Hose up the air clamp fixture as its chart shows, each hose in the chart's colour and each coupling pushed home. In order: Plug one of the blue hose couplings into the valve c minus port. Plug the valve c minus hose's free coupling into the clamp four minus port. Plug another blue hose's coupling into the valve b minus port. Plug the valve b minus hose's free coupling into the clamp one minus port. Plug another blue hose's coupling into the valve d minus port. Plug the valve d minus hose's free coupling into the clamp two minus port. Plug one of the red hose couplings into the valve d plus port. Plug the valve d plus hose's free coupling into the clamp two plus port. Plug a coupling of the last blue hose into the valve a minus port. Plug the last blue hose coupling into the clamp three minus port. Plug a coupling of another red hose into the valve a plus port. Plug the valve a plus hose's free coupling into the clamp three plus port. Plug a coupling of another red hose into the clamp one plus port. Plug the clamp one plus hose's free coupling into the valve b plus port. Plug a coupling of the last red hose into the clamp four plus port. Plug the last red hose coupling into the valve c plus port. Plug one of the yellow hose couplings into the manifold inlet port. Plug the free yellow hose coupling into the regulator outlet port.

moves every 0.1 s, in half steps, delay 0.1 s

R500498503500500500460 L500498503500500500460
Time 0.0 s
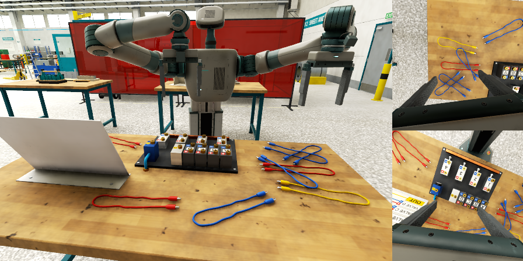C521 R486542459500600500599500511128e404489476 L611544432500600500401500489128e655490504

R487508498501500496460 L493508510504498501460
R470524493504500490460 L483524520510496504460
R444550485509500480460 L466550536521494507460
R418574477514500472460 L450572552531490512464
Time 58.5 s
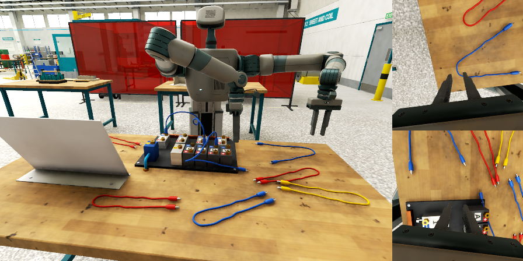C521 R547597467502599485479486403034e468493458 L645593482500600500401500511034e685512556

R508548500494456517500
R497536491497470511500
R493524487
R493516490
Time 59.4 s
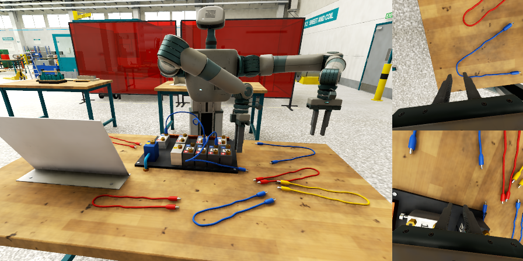C521 R548607466496598482507483402034e479500458 L645593482500600500401500511034e685513556

hold
hold
R496498501
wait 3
R499496482503502506494
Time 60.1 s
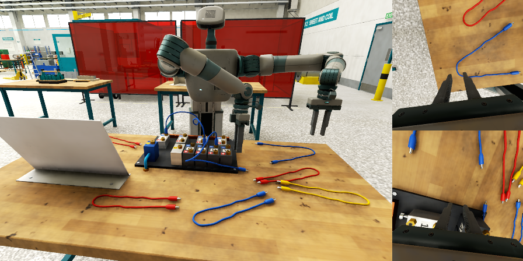C521 R548607466496598482507483402034e479500458 L645593482500600500401500511034e685513556

R499494459507504510500
R499494431511508517500
R498494412515512521500
R499492402517512523500
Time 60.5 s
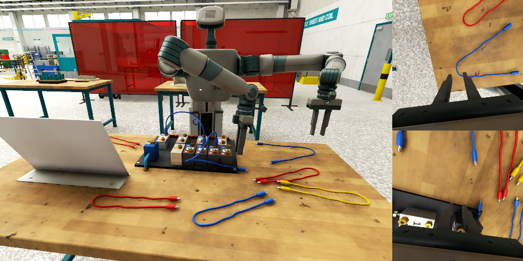C521 R548606457489599487505488401028e480501458 L645593482500600500401500511034e685513556

R501494401517512523500
R499504414513510521500
R499516431508508517500
R498532458506506511500
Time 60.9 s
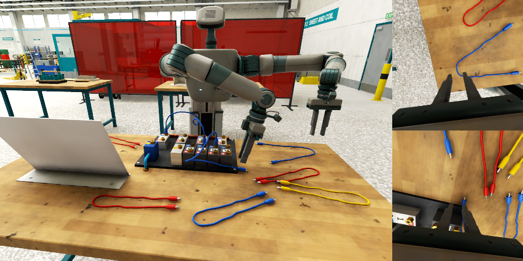C521 R548606441475597499499498400028e487507458 L645593482500600500401500511034e685513556

R497542480
R497542494
R496532499
R497518503
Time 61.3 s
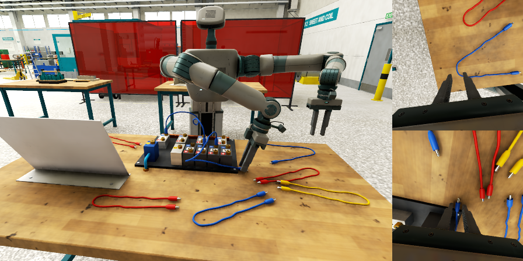C521 R548613437471596502497501400028e492514459 L645593482500600500401500511034e685513556

hold
hold
R499500501499500499472
hold
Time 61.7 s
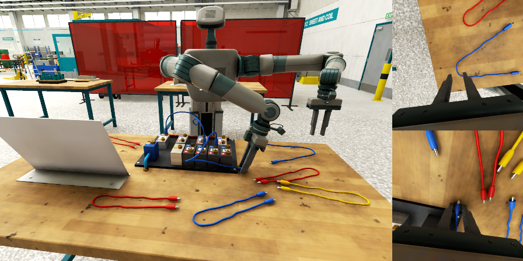C521 R548615437472596501497500400028e492516459 L645593482500600500401500511034e685513556

hold
hold
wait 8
R514486503501498496500
R535478505501496490500
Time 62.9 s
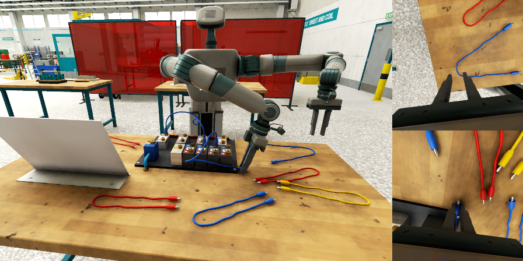C521 R548615437472596501497500400014e492516459 L645593482500600500401500511034e685513556

R576478506502492482500
R609488508500490475500
R627496510499488470500e556518520
R622504509499488470500
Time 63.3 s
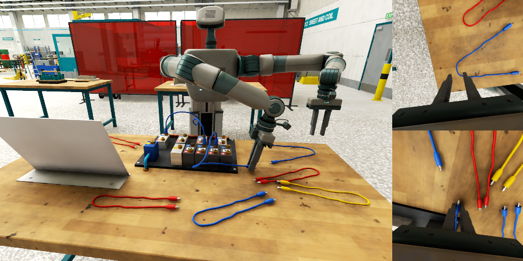C521 R559612437480598501501501400014e496516460 L645593482500600500401500511034e685513556

R585510506499492476500
R545518503500494483515
R516514502
hold
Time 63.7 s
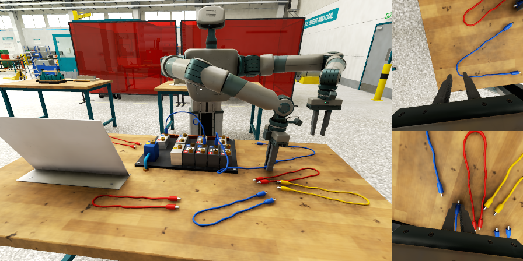C521 R576614438494600500507500400016e502519463 L645593482500600500401500511034e685512556

hold
R500498503499500499500
hold
hold
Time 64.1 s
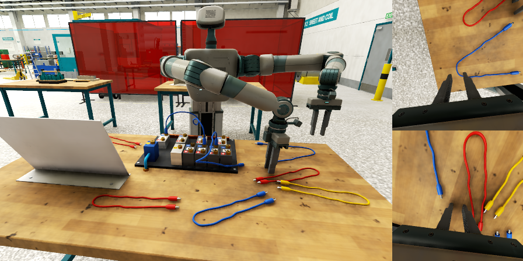C521 R577615438496600500507500400029e502520463 L645593482500600500401500511034e685512556

hold
hold
hold
hold
